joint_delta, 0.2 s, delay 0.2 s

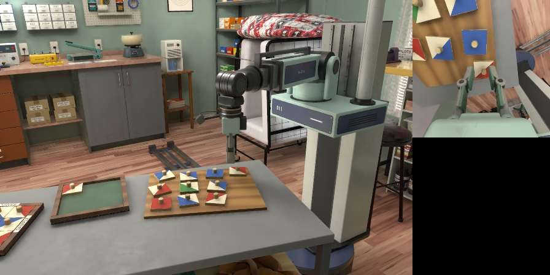R joints -18 91 24 24 0 -90 49, 534 157 70, 1 0 -100, -52 -85 0, 31. Torso joints 582. Base. Camera 1031 948 475, -44 -83 -34, -88 47 -3

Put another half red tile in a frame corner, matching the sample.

R485490492492502504523500 B500500500
